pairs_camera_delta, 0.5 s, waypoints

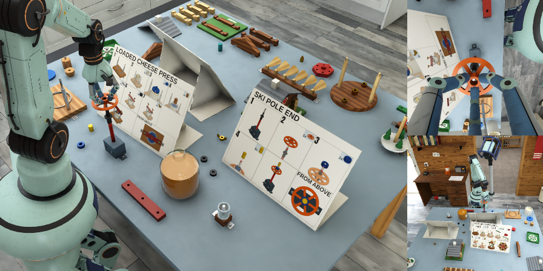R -337 -127 1430, 3 73 69, -99 11 -7, 19, tips 0 -20 146, 14 7 146, -15 8 145. Base. Camera 1169, 0 -72 -70

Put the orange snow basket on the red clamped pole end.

position x=+0 y=+34 z=+33 rotation rx=+0.0 ry=+0.1 rz=-0.2 grip=-15 thumb thumb_x=+0 thumb_y=+12 thumb_z=-5 index index_x=-11 index_y=-8 index_z=-6 middle middle_x=+12 middle_y=-9 middle_z=-7 | base forward=+0 left=+0 turn_left=+0.0
